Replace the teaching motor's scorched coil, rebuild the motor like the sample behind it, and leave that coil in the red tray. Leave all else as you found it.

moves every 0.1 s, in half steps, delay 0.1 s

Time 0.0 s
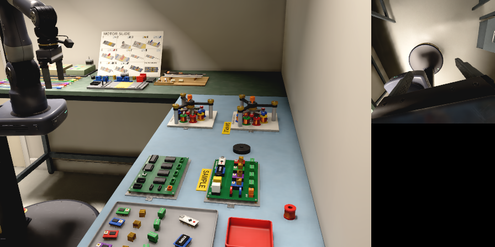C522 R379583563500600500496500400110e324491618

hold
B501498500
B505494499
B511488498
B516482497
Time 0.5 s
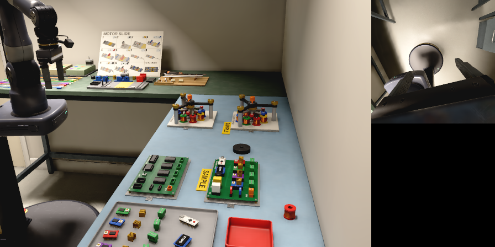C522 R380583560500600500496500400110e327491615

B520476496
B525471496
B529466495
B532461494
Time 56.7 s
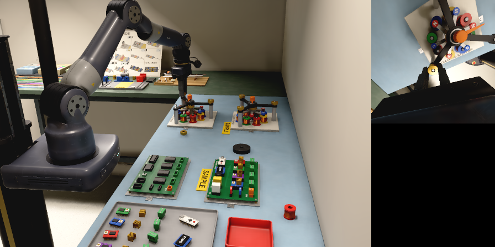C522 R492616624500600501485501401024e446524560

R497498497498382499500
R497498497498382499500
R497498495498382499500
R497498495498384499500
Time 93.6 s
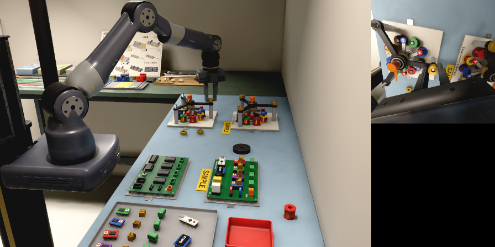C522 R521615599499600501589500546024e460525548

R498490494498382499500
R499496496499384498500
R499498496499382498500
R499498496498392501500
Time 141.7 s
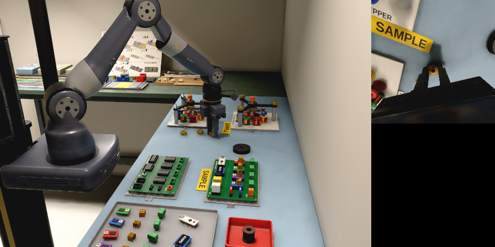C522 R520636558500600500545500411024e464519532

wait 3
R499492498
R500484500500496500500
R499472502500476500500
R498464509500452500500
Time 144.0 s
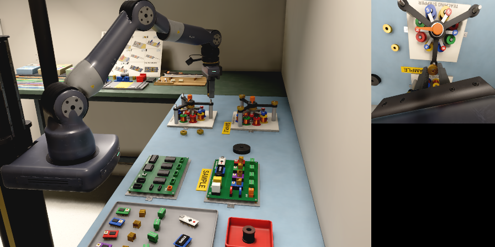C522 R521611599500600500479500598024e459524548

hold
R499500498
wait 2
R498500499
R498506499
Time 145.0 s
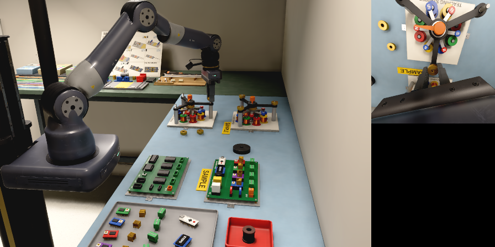C522 R521616599500600500479500598024e460525549

hold
R498500499500548500500
R498502499500598500500
R497502497500618500500
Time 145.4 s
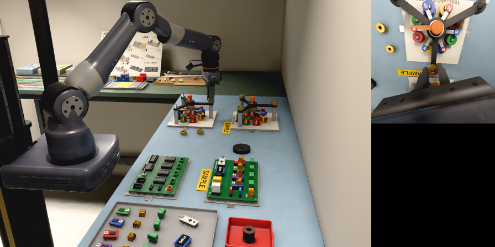C522 R521616599500600500503500600024e460525549

R497502497500620500500
R497502497500618500500
R497502497500616500500
R497502497502620499500
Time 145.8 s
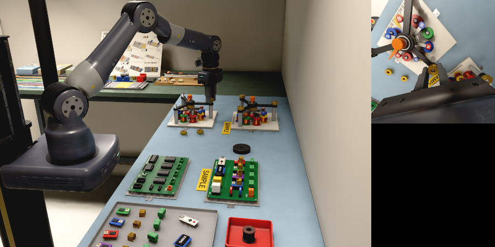C522 R521616599500600500580500560024e460525549

R497502497502618499500
R497502497502618499500
R497502497500618500500
R497502497500618500500
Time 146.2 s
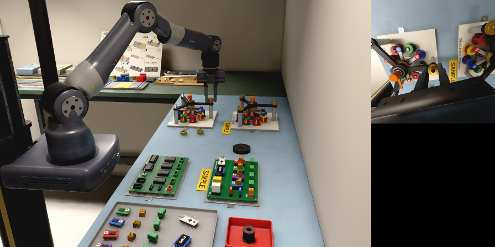C522 R521616599500600500597500475024e460525549

R497502497502618499500
R497502497502618499500
R497502497500618500500
R497502497500620500500
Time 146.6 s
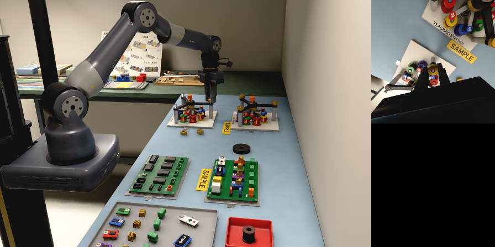C522 R521616599500600500542500409024e460525549

R497502497502620499500
R497502497502618499500
R497502497502616499500
R497502497502618499500
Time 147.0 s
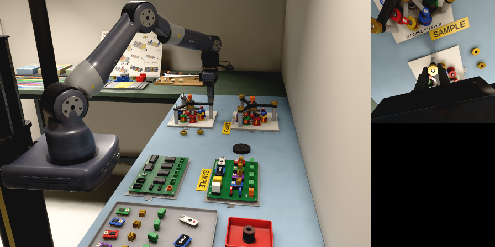C522 R521616599500600500455500411024e460525549

R498502499502618499500
R498502499502620499500
R498502499502620499500
R498502499502618499500
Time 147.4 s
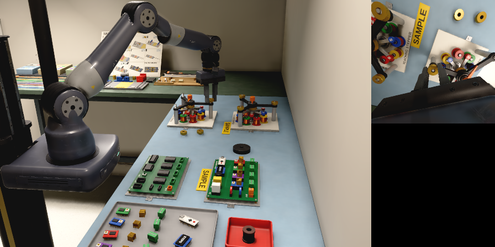C522 R521616599500600500402500479024e460526549

R498502499502610499500
R498500499502568499500
R498502499500518500510
R498502499500456500509
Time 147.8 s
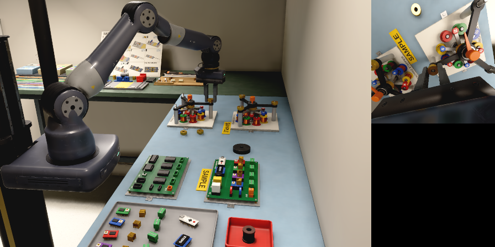C522 R521616599500600500408500540024e460526549

R498500499500406500500
R499496496500388500500
R499496496500384500500
R499498498500382500500
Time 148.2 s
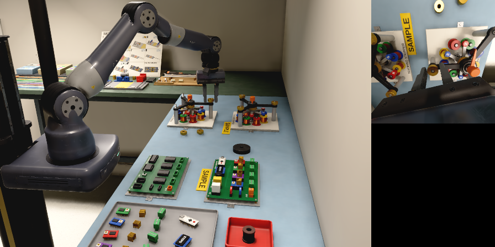C522 R521616599500600499403500474033e460526549

R498498499500382500500
R498498499500382500500
R498498499500384500500
R499498498500384500500
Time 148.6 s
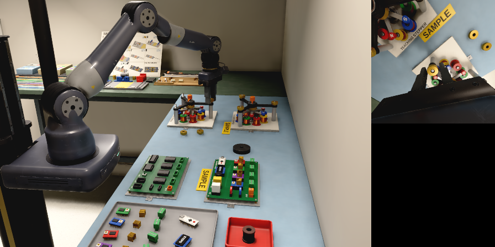C522 R521616599500600500461500408033e460525549

R499498498500384500500
R498498499500382500500
R498498499498382501500
R498498499498382501500
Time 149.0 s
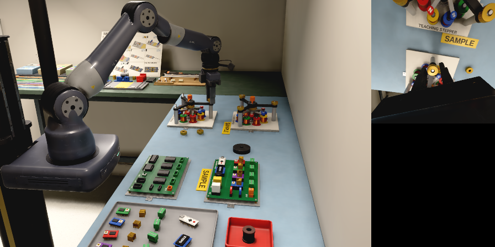C522 R521616599500600500546500411033e460525549

R499498498500382500500
R499498498500382500500
R498498499500382500500
R498500499500382500500
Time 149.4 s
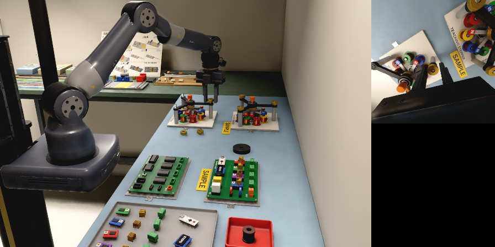C522 R521616599500600500598500481033e460525549

R498498499500384500500
R499498498500384500500
R499498498500382500500
R498498499499384498500
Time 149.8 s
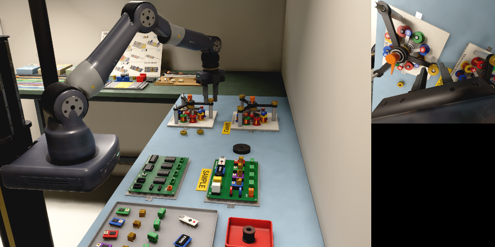C522 R521616599500600500576500565033e460525549

R498498499499384498500
R498498499498384501500
R499498498498390501467
R499498498500430500500
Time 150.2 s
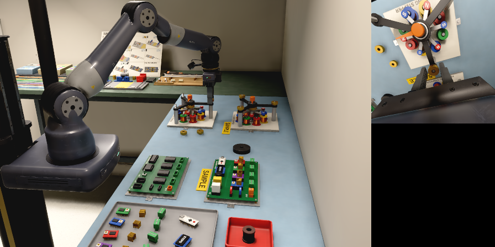C522 R521616599500600500499500600032e460526549

R498498499
hold
R498498499500508500500
R498498499500550500500
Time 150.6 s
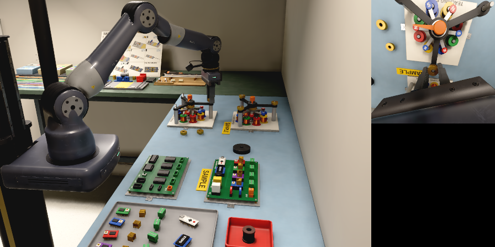C522 R521616599500600500479500598024e460526549

R498498499502594499500
R497498497502614499500
R497498497502616499500
R497498497502616499500
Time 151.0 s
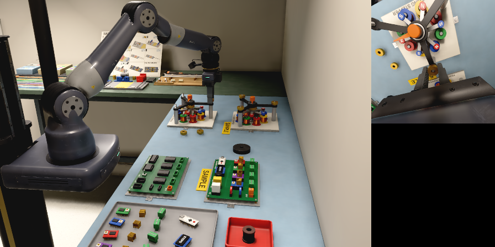C522 R521616599500600500546500589024e460525549

R497498497502618499500
R497498497500618500500
R497498497500618500500
R497498497502618499500
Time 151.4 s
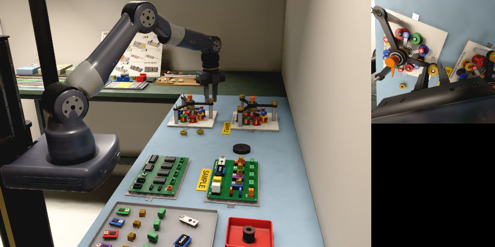C522 R521616599500600500598500519024e460526549

R497498497502616499500
R497498497500616500500
R497498497500618500500
R497498497500618500500
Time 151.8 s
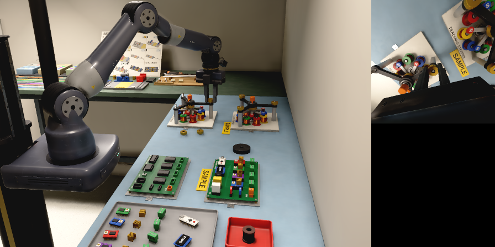C522 R521616599500600500576500436024e460526549

R497496497500618500500
R497496497500618500500
R497494497502616499500
R497494497502616499500
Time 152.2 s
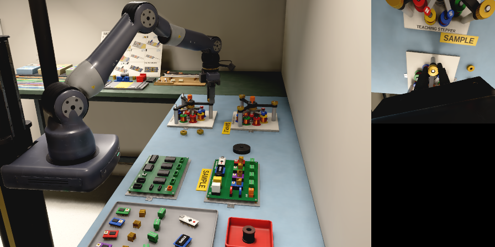C522 R521617599500600500497500400024e460526549

R497492497500616500500
R497492497500618500500
R497492497502618499500
R498492499501618498500
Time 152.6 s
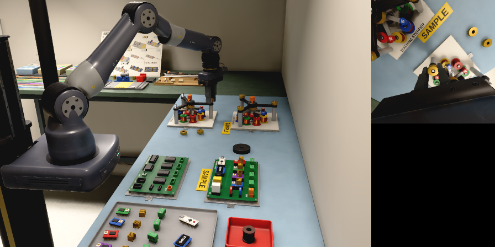C522 R521617599500600500420500439024e460526549

R498490499499616498500
R498492499502616499500
R498492499502608499500
R498490499499568498500
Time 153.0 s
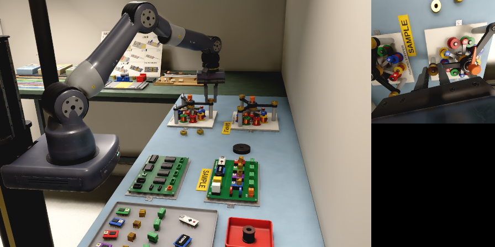C522 R521617599500600500403500523024e460526549

R498490499499526498500
hold
hold
R498494499500450500510
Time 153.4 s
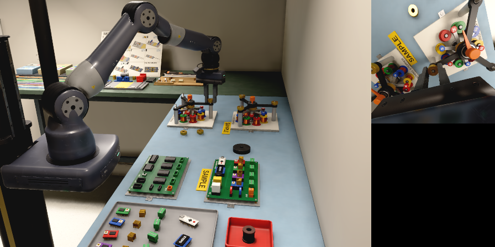C522 R521617599500600500409500542024e460526549

R498496499500400500509
R497498497500384500500
R497502497500382500500
R498500499500384500500
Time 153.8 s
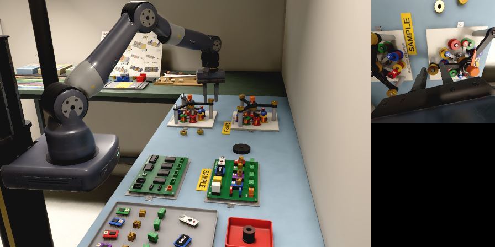C522 R521616599500600500404500474033e460525549

R498500499500382500500
R499500498500382500500
R499498498498384501500
R498498499498384501500
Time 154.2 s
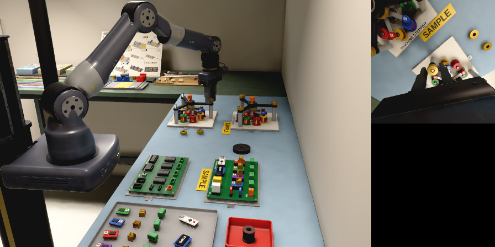C522 R521616599500600500461500408033e460526549

R498498499500384500500
R498498499500382500500
R499498498500382500500
R498498499500384500500
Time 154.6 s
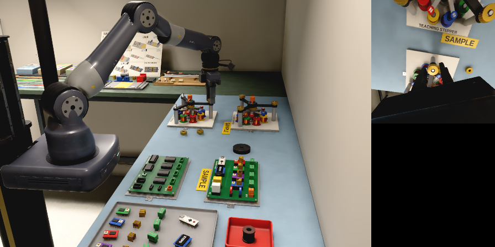C522 R521616599500600500547500412033e460525549

R499498498500384500500
R498498499500384500500
R498498499500382500500
R498498499499382498500
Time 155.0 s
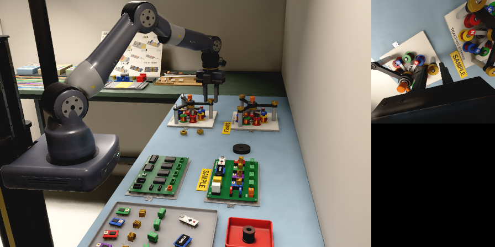C522 R521616599500600500598500481033e460525549

R499498498499384498500
R499498498498384501500
R499498498498384501500
R498498499500382500500
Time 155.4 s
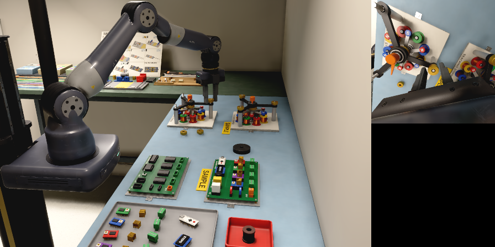C522 R521616599500600500583500555033e460526549

R497498497500382500500
R497498497500384500500
R499498498500392500467
R500498500500432500500
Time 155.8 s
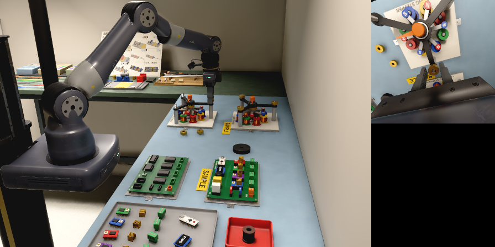C522 R521616599500600500498500600033e460525549

hold
hold
R497498497500508500500
R497498497500550500500
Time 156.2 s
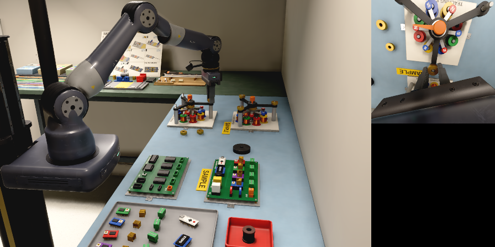C522 R521616599500600500479500598024e460525549

R497500497500594500500
R497500497500614500500
R497500497500618500500
R497500497500618500500
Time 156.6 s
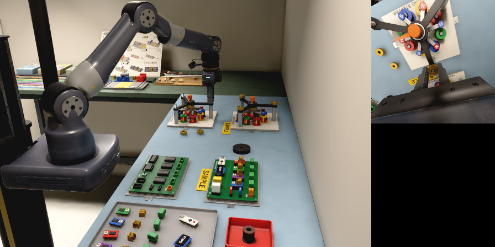C522 R521616599500600500546500589024e460526549

R497500497500620500500
R497500497502620499500
R497500497501618498500
R497500497500620500500
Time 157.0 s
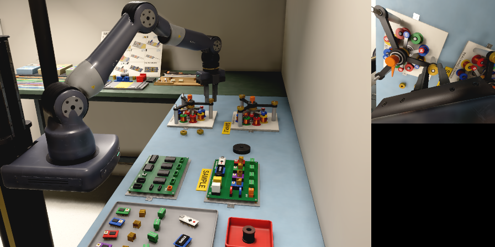C522 R521616599500600500598500520024e460525549

R497500497500620500500
R497500497500620500500
R497500497500620500500
R497500497500620500500
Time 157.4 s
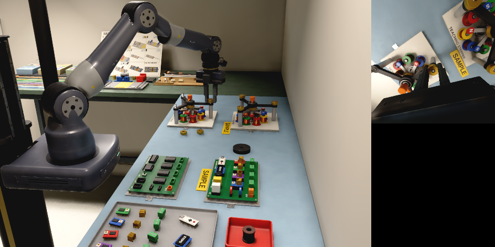C522 R521616599500600500577500436024e460526549

R497500497500618500500
R497500497502620499500
R497500497502620499500
R497500497500618500500
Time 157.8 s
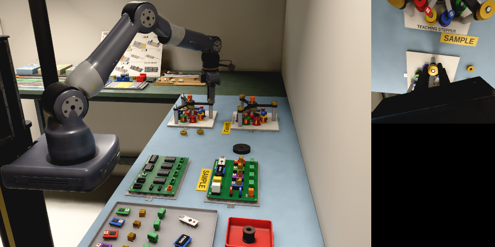C522 R521616599500600500498500400024e460525549

R497500497500620500500
R497500497502620499500
R497500497502618499500
R497500497502618499500
